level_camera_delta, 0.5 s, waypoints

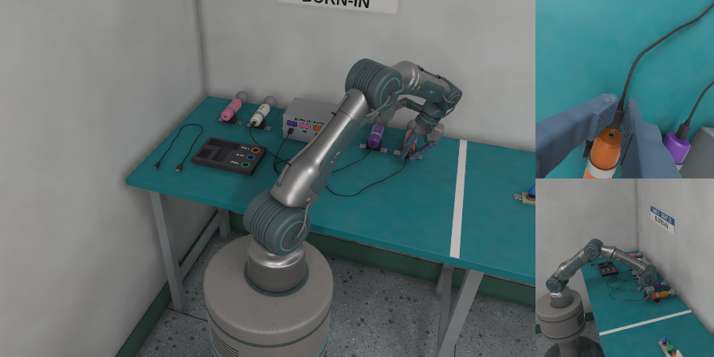R 449 894 1286, -28 95 10, -90 -30 32, 10. Base. Camera 1724, -1 61 79, 100 1 0

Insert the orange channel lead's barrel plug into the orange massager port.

R502499505500500500490 B500500500
